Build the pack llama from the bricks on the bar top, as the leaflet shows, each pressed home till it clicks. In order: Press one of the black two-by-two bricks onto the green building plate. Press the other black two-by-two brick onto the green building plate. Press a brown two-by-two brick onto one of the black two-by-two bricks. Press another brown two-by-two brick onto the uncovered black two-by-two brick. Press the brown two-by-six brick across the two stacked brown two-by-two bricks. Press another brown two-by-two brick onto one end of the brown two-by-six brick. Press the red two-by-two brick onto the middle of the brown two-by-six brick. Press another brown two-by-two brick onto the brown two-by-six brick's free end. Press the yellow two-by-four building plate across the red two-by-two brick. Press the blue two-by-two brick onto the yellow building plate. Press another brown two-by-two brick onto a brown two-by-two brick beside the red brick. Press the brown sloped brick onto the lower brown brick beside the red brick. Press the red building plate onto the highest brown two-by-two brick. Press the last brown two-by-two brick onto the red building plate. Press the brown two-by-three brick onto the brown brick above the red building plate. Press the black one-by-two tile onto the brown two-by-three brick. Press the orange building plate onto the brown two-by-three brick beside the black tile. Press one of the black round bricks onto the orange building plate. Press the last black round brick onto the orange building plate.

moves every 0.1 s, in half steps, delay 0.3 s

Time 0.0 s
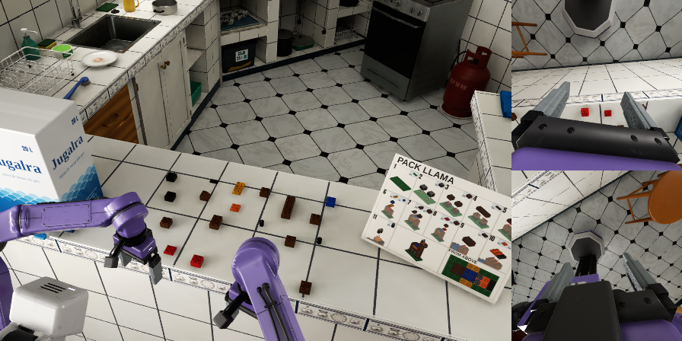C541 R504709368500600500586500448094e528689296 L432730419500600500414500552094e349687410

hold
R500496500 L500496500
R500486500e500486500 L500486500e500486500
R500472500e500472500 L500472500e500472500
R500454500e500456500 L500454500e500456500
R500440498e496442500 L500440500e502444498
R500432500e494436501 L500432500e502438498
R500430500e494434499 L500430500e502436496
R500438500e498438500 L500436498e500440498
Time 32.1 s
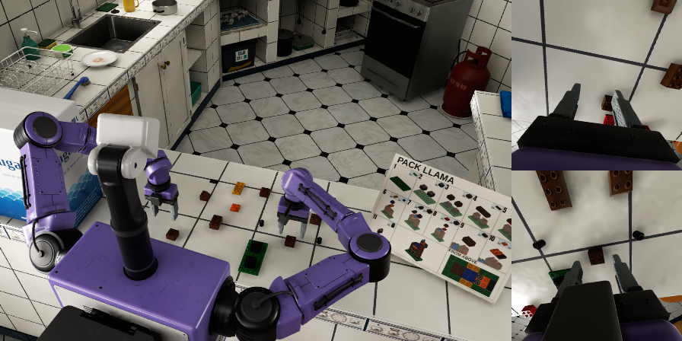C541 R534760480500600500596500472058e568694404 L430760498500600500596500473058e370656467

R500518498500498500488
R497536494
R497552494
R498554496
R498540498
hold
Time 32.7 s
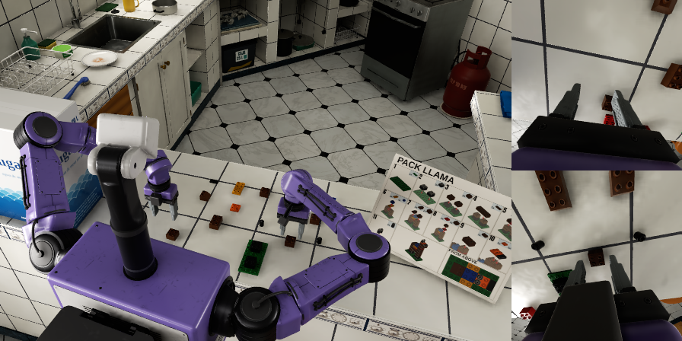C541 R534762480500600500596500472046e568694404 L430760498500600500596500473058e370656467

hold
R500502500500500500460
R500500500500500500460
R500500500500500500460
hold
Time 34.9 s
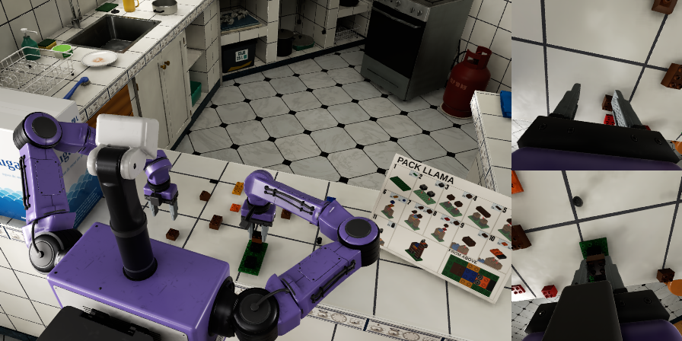C541 R506756472500600500596500473030e563689411 L430760498500600500596500473058e370656467

R500510500
R500520500
R500528500
R500530500
R500528500
R500524500
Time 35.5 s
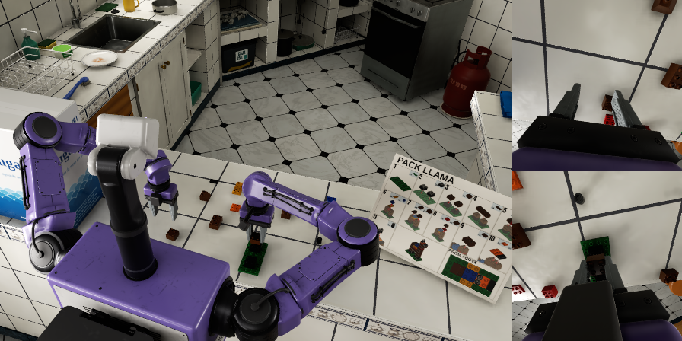C541 R506758472500600500596500473030e563689412 L430760498500600500596500473058e370656467

R500524500
R500524500
R500524500
Re498516504
R500508500
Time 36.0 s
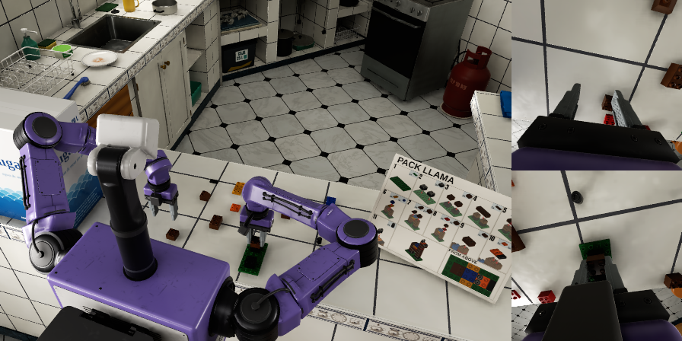C541 R506762472500600501596500473030e563691412 L430760498500600500596500473058e370656467

R500500500
hold
R500498500
hold
hold
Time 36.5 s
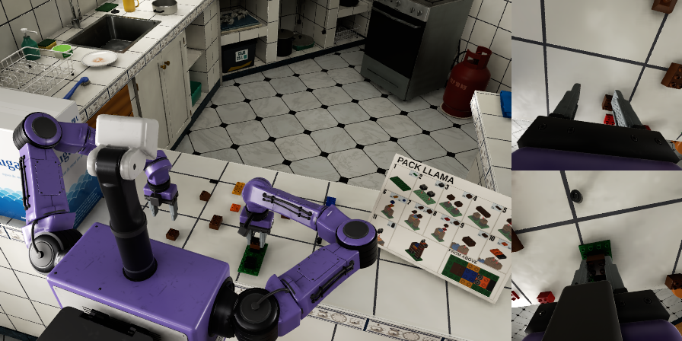C541 R506763472500600500596500473030e563692412 L430760498500600500596500473058e370656467

hold
hold
R500500500500500500515
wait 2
R500500500
hold
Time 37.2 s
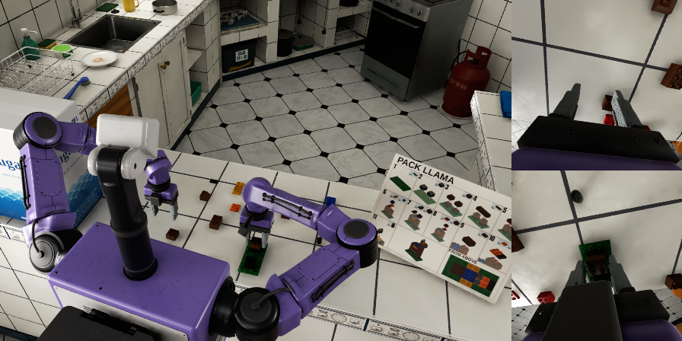C541 R506763472500600500596500473045e563692412 L430760498500600500596500473058e370656467

hold
R500478502 L507500487500504500500
R505458505500500500513e498482498 L515500472500506500500
R522448530e494480503 L528500450500510500500
R541450560e491488509 L537500435500512500500
R563470591e482500522 L536500433500512500500
R580486613e474514535 L530500444500510500500
R587500627e465522544 L520500465
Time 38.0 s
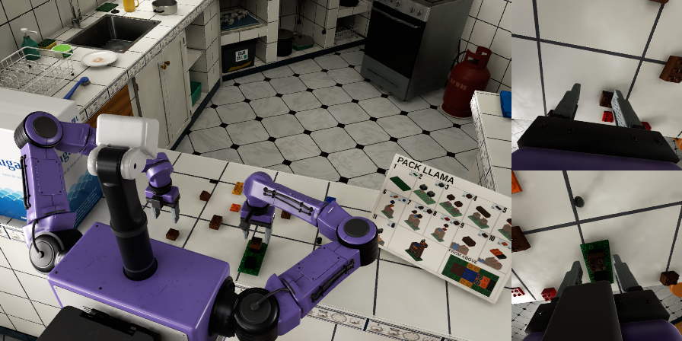C541 R507758474500600500596500473058e563690412 L433760494500600500596500470058e370656466

R592506630e454528556
R592508632e443530561
R590508628e428532571
R577508610
R561508587
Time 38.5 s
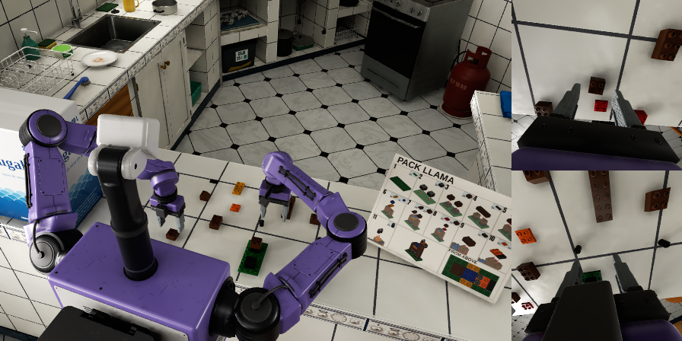C541 R522755495499600499596500473058e558692418 L437760485500600500594500465058e374654466

R539506554
hold
hold
L500500498
R502500502
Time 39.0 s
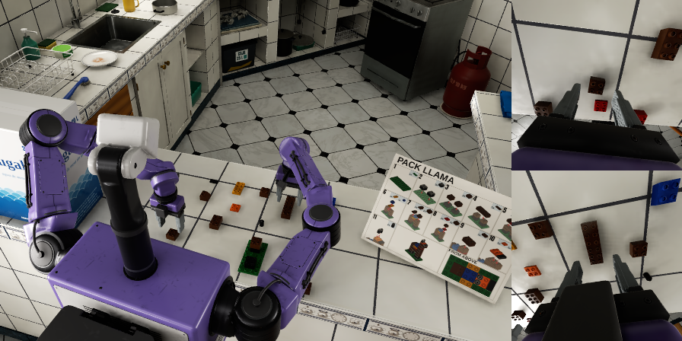C541 R534757513499600499596501473058e545696430 L437760485500600500594500465058e374654466

hold
hold
L500520500500502500488
R500500500500502500500 L500538500
L500554500
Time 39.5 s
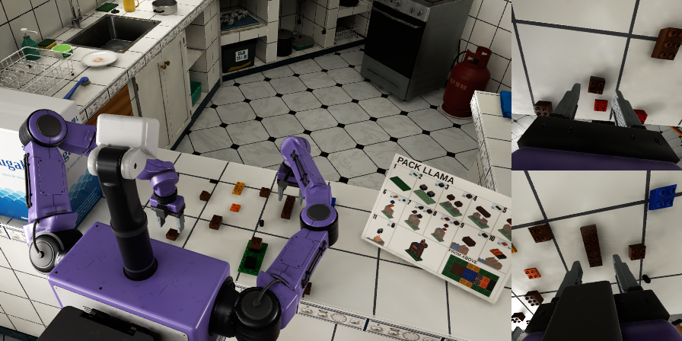C541 R535757514500600500596500473058e544697431 L437760485500600500594500465058e374654466

L500554500
L498542500
hold
hold
L500502498500500500460
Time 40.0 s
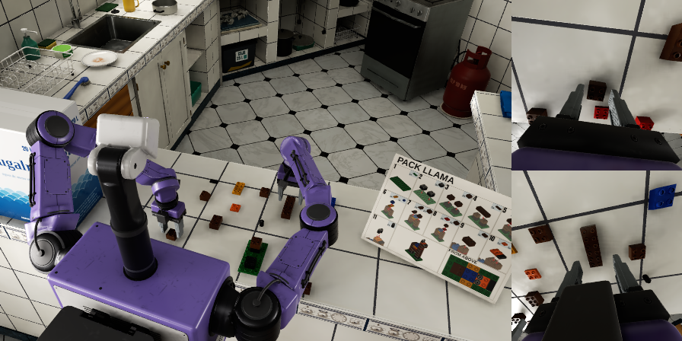C541 R535757514500600500596500473058e543697431 L437768485500600500594500465046e376656469

L500500498500500500460
L500500500500500500469
hold
hold
hold
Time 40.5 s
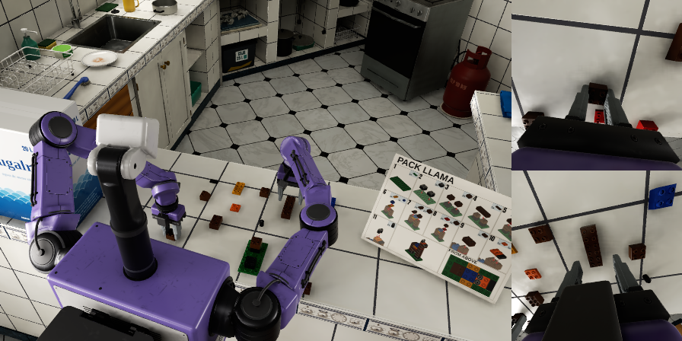C541 R535757514500600500596500473058e543697431 L437770485500600500594500465030e378657470

L500478500
L504454498
L521434489
L544428479500498500500
L580442462
L611460451500496500500e584482498
L634476442498494500500e611490503
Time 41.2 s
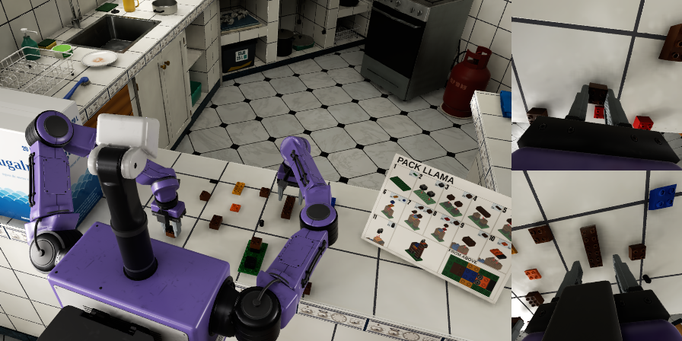C541 R535757514500600500596500473058e543697431 L438765485500600500594500465030e376656468

L644486437
L647488432500494500500
L647490430500494498500
L647490430500494498500
L647490432500494498500
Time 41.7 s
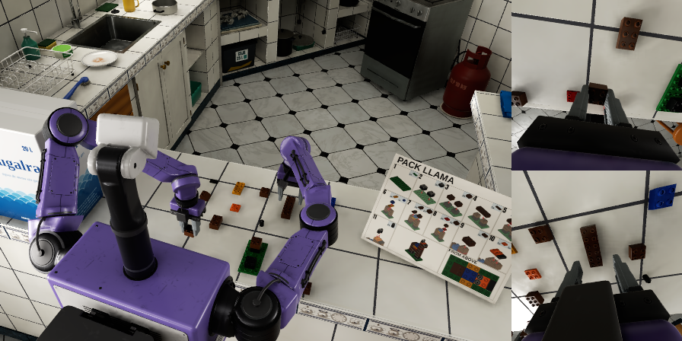C541 R535757514500600500596500473058e543697431 L457757477499600500594501467030e390652467

L647492432500494498500e621526470
L643494435500494498500e617530464
L620502444e601532466
L594510457500496498500e577532473
L557510473
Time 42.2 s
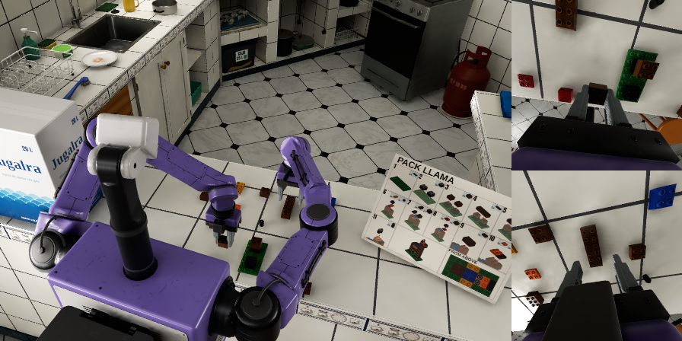C541 R535757514500600500596500473058e543697431 L484755464499600500596501471030e413655464

hold
hold
L502502500
hold
hold
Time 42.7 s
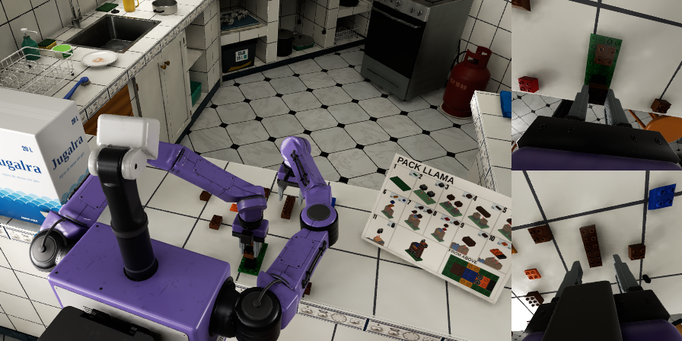C541 R535757514500600500596500473058e543697431 L501756456499600500596501473030e428660459

hold
L500512500
L498524500
L498534500
L500534500
L500530500
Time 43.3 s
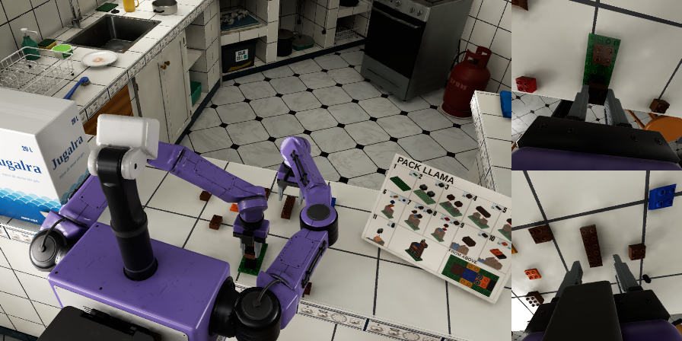C541 R535757514500600500596500473058e543697431 L502756456500600500596500473030e428661459

L500524500
L500524500
L500524500
L500522500
hold
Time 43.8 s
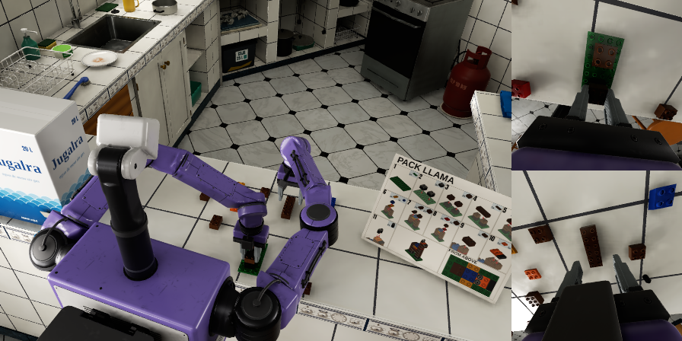C541 R535757514500600500596500473058e543697431 L502762456500600500596500473030e430664460

L500508500
L500500500
L500498500
hold
hold
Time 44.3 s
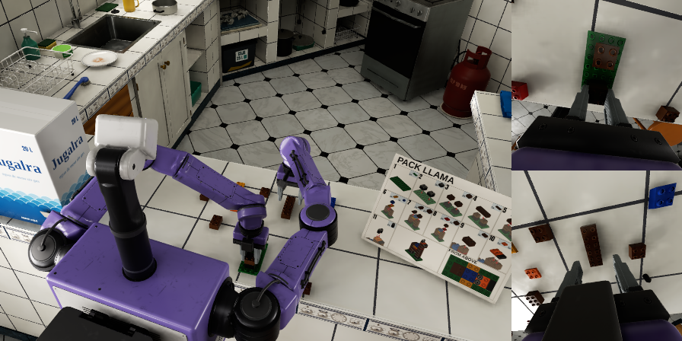C541 R535756514500600500596500473058e543697431 L502763456500600500596500473030e430665460

hold
L498498498500498500500
hold
L500500500500498500515
L500500500500500500500
hold
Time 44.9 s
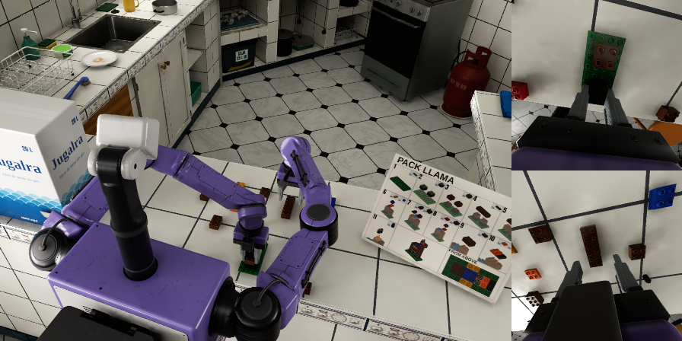C541 R535757514500600500596500473058e543697431 L502763456500600500596500473030e430664460

hold
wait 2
R499508508 L500478500
R498514516 L496458504
R497522523 L481436526
R497522525 L460430553e445460511
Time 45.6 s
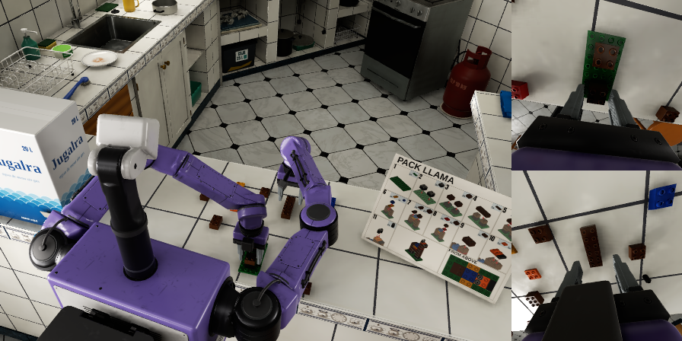C541 R535757514500600500596500473058e543697431 L501763456500600500596500474045e430664460

R496518519 L439434584e428462521
L426446605e418468526
L417454617
L414460621
L412460623
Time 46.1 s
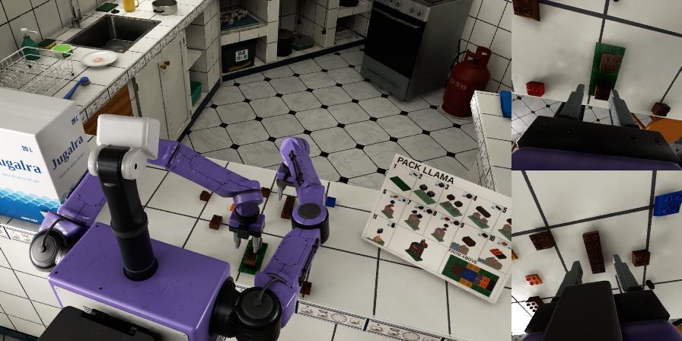C541 R535760517500600500596500473058e538699434 L499755460500600500596500474045e423659462

L412462623
L412462623
L415464617
L427468601
L443476577
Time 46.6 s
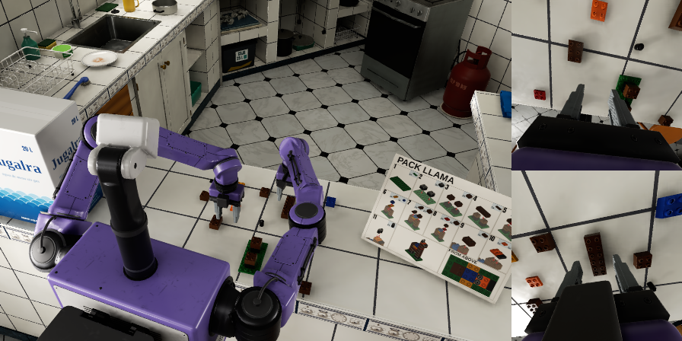C541 R535761518500600500596500473058e537699434 L482745485500600500596500474045e407656467

L463484549
hold
hold
hold
hold
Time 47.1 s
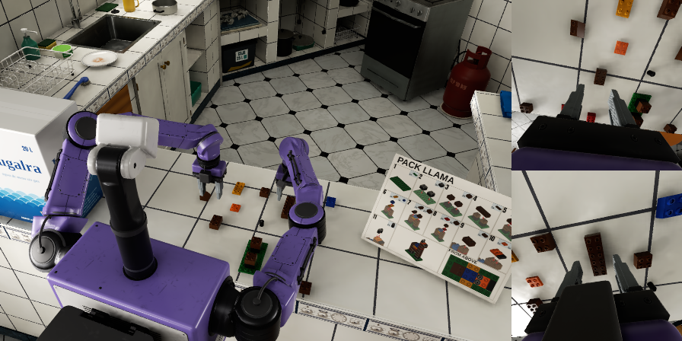C541 R535761518500600500596500473058e537699434 L469739503500600500596500474045e397656470

R500518498500500500488 L500500500
R498536498
R498552498
R500556498
R500542498
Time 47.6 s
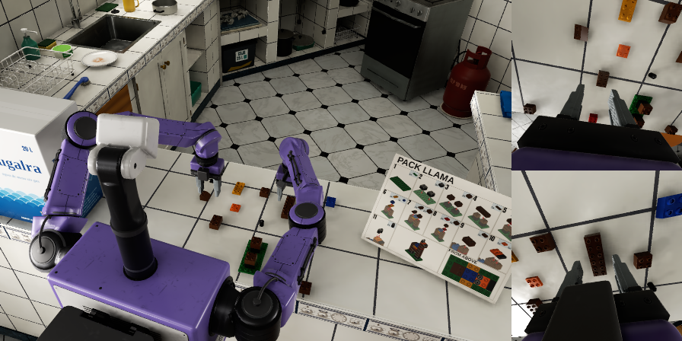C541 R535761518500600500596500473046e537700434 L468739504500600500596500474045e396656470

L500500500
hold
R500502500500500500460
R500500500500500500460
R500500500500500500462
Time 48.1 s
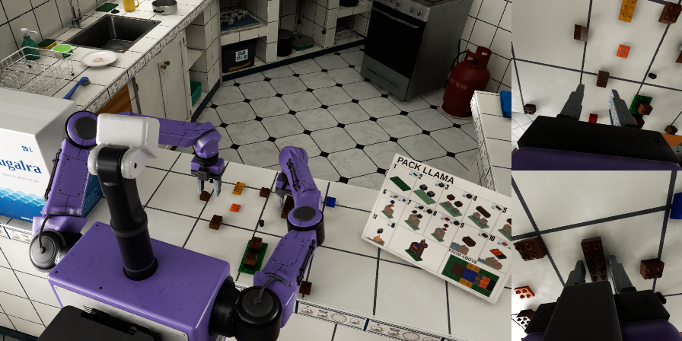C541 R535769518500600500596500473046e536703435 L468739504500600500596500474045e396656470

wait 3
R500480500
R498460498
R492438487e531470486
R482430470e551462470
R467434439e577460453 Le504496496
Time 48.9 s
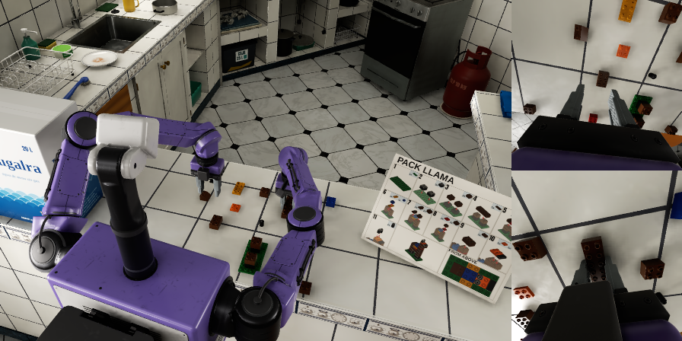C541 R535769518500600500596500473030e536703435 L468739504500600500596500474045e396656470

R449448409e591458437
R436462387e592462429
R431472373e582462428
R428478370e568466432
R426480370e557472437
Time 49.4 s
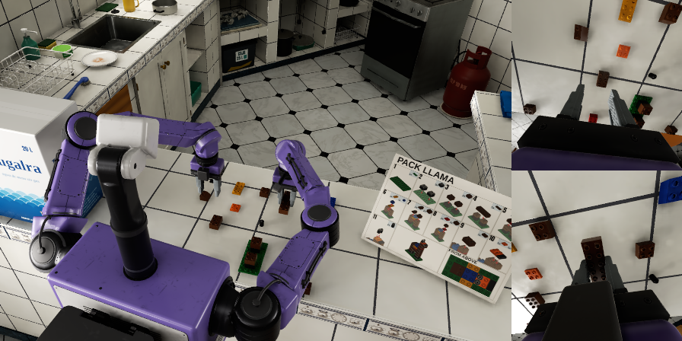C541 R531758512500600501596500473030e546696429 L468739504500600500596500474045e396656469

R426480370496498500500e547470440
R426480370e538472447
R428482372e533476452
R431486377
R441496396
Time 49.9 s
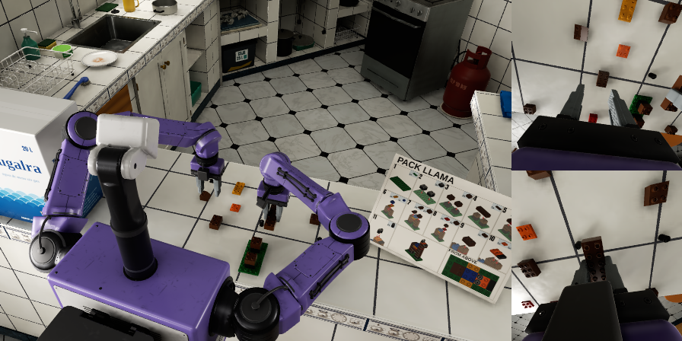C541 R518753488500600501596500473030e560690416 L468739504500600500596500474045e397656469

R454504421
R472508451
hold
hold
hold
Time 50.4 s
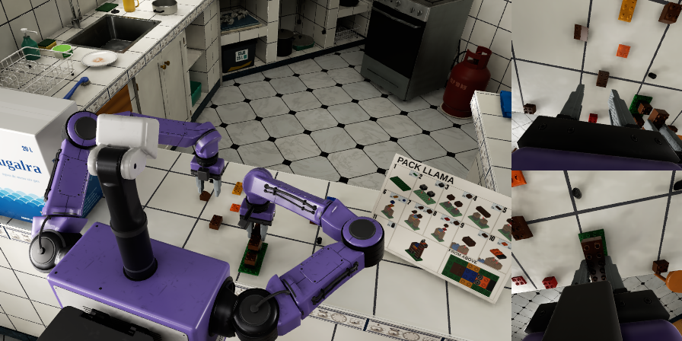C541 R506751467500600500596500473030e565686408 L468739504500600500596500474045e397656469

hold
R498510500
R498518500500498500500
R498528500
R500530502
R500528500e504522502
